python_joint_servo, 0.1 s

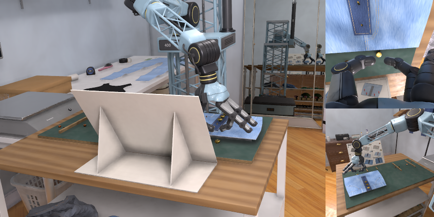R joints 3 76 57 74 -60 57 -28, 787 402 59, -1 14 -99, 6 99 14, 20, tips 0 -23 158, 30 125 157, 0 21 161, -30 124 157. Torso joints 580. Base. Camera 1952 777 520, -86 -43 -29, -43 90 -7
arm.servo_j([0.050, 1.325, 0.998, 1.294, -1.052, 0.998, -0.483])
arm.gripper.move(0.020)
arm.move_thumb(0.000, -0.023, 0.158)
arm.move_index(0.030, 0.125, 0.157)
arm.move_middle(0.000, 0.021, 0.161)
arm.move_ring(-0.030, 0.124, 0.157)
torso.move(0.580)
base.move(0.000, 0.000, 0.000)

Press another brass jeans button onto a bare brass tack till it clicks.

arm.servo_j([0.035, 1.345, 0.978, 1.272, -1.068, 0.972, -0.484])
arm.gripper.move(0.021)
arm.move_thumb(0.000, -0.022, 0.158)
arm.move_index(0.030, 0.124, 0.157)
arm.move_middle(0.000, 0.021, 0.160)
